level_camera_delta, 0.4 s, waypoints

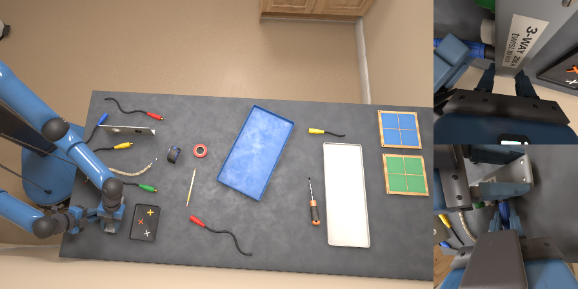R -506 1258 91, 42 87 26, -23 38 -89, 20. L -442 1260 41, -24 77 -59, 97 17 -17, 44. Base. Camera 1297, -1 95 30, 100 1 0

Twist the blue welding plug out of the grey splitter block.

R500501502443490510480 L500501500501500500490 B500500500
